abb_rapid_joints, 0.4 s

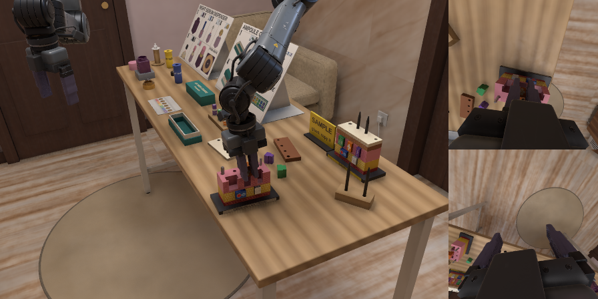R joints 12 -7 -42 100 8 -114 35, 390 43 1110, 0 0 -100, 0 -100 0, 94. L joints -26 46 8 94 -68 -46 124, 239 507 931, -4 11 -99, 78 -62 -10, 17. Torso joints 679. Base. Camera 937 906 1481, -71 -48 -51, -53 84 -5
T_ROB_R: MoveAbsJ [12.5,-6.8,-42.2,100.2,8.3,-114.2,34.9], vmax, fine, tool0;
T_ROB_R: g_MoveTo 94.0;
T_ROB_L: MoveAbsJ [-25.6,46.5,8.4,93.8,-67.9,-46.5,123.9], vmax, fine, tool0;
T_ROB_L: g_MoveTo 16.5;
Set_torso [678.6];
Set_base [0.0,0.0,0.0];

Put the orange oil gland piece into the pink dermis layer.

T_ROB_L: MoveAbsJ [-24.4,46.2,8.5,90.8,-68.4,-43.1,121.9], vmax, fine, tool0;
T_ROB_L: g_MoveTo 8.5;
Set_base [0.2,-0.1,0.0];
